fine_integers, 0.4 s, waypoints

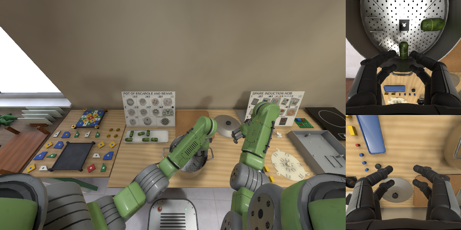R 455 -413 202, 0 0 -100, 0 100 0, 43, tips 18 -30 146, 18 30 146, -18 30 146, -18 -30 146. L 402 -166 163, 0 -8 -100, 100 2 0, 29, tips 18 22 146, 18 -23 147, -18 -23 146, -18 22 146. Base. Head 0 49. Camera 111 -3 831, 65 0 -76, 0 -100 0
45486,-41271,20170,-2,31412,28,4322,1842,-2971,14630,1842,2951,14639,-1842,2952,14639,-1842,-2962,14644,40222,-16557,16321,21634,22040,-848,2933,1808,2238,14645,1842,-2295,14667,-1842,-2253,14619,-1842,2224,14604,0,0,0,9,8607

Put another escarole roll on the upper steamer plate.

45489,-41242,20179,-1,31409,32,4360,1842,-2994,14635,1842,3044,14618,-1842,3045,14618,-1842,-2953,14626,46491,-3978,17589,21657,22063,-838,2866,1807,2248,14644,1842,-2326,14662,-1842,-2185,14608,-1842,2236,14598,-2,-15,0,-21,8605
